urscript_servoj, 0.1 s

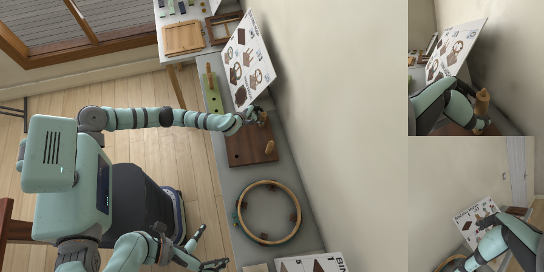R joints 6 132 30 139 -139 78 -29, 469 -249 1176, 78 39 -49, 43 -90 -3, 81, tips 13 -10 103, 18 89 104, 3 90 105. L joints 61 23 -24 68 143 90 -83, 749 231 920, 75 -17 -64, -23 -97 0, 27, tips 13 -12 104, 13 -66 105, 6 -37 62. Torso joints 204. Base. Camera 513 -273 1874, -3 44 -90, 98 -15 -10
servoj([0.1002, 2.3056, 0.5203, 2.4288, -2.4214, 1.3622, -0.5143]) # right
rq_move(0) # right
set_thumb([0.013, -0.010, 0.103]) # right
set_index([0.018, 0.089, 0.104]) # right
set_middle([0.003, 0.090, 0.105]) # right
servoj([1.0692, 0.4094, -0.4212, 1.1893, 2.4910, 1.5773, -1.4489]) # left
rq_move(171) # left
set_thumb([0.013, -0.012, 0.104]) # left
set_index([0.013, -0.066, 0.105]) # left
set_middle([0.006, -0.037, 0.062]) # left
set_torso([0.204])
set_base([0.000, 0.000, 0.0000])

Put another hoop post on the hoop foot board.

servoj([0.1118, 2.3023, 0.5211, 2.4282, -2.4136, 1.3674, -0.5245]) # right
servoj([1.0495, 0.4708, -0.4502, 1.3294, 2.4733, 1.7276, -1.5084]) # left
rq_move(172) # left
set_middle([0.006, -0.037, 0.063]) # left
set_torso([0.203])
set_base([0.000, 0.000, 0.0001])
